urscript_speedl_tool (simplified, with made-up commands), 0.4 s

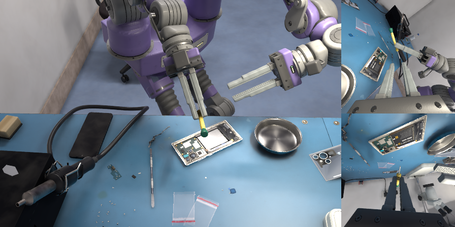R 29 476 482, 24 58 -78, 96 -25 11, 8. L 115 468 539, -93 34 -16, -38 -85 37, 21. Camera 1365, -5 70 71, 100 7 0

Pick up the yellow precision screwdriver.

right: speedl(in_tool([-0.005, 0.102, 0.006, -0.19, -0.05, 0.09]), a=5)
right: rq_move(255)
left: speedl(in_tool([0.002, 0.000, 0.006, 0.00, 0.00, -0.39]), a=5)
left: rq_move(188)
